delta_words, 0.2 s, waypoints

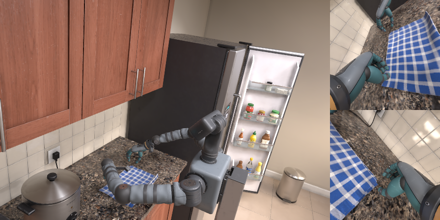R -88 932 1437, -18 98 1, -98 -18 5, 40, tips 15 21 124, 21 75 125, 4 77 125, -13 76 122, -28 78 109. L -179 909 1159, 0 100 5, 3 5 -100, 8, tips 15 -35 125, 21 -59 125, 4 -58 125, -13 -59 122, -28 -61 109. Camera 1886, 5 35 94, 99 -14 0

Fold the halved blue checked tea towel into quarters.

R left 12 down 4 near 5 cw 3 tipleft 3 open 1t500498500i500501500m500499500r500500500l500499500 L right 0t500501500i500500500m500500500l500500500
